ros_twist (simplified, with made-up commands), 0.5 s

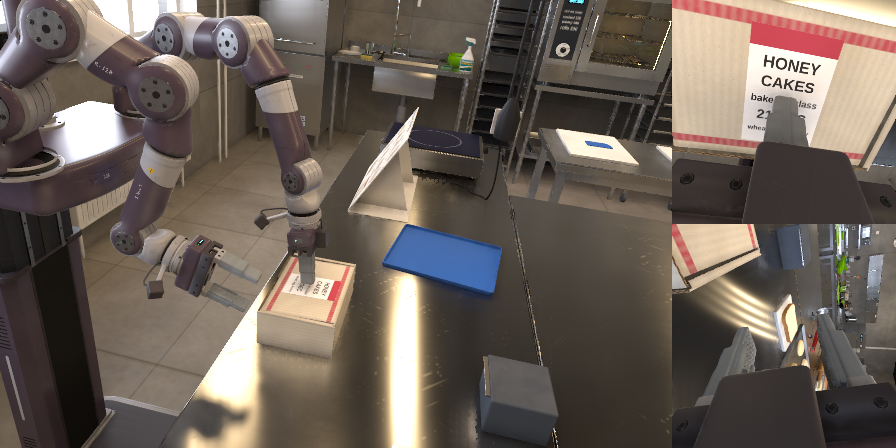R 445 -148 163, 95 1 -32, 32 0 95, 60. L 516 22 100, 14 -4 -99, 0 -100 4, 0. Base. Camera 710 -854 691, -15 88 -46, 97 21 9

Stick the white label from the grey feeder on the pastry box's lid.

right_twist: {linear: {x: 0.007, y: -0.066, z: 0.019}, angular: {x: 0.00, y: 0.00, z: 0.00}}
right_gripper: {position: 0.060}
left_twist: {linear: {x: -0.055, y: -0.002, z: -0.030}, angular: {x: -0.02, y: 0.01, z: 0.00}}
left_gripper: {position: 0.000}
cmd_vel: {linear: {x: 0.000, y: 0.000}, angular: {z: 0.000}}
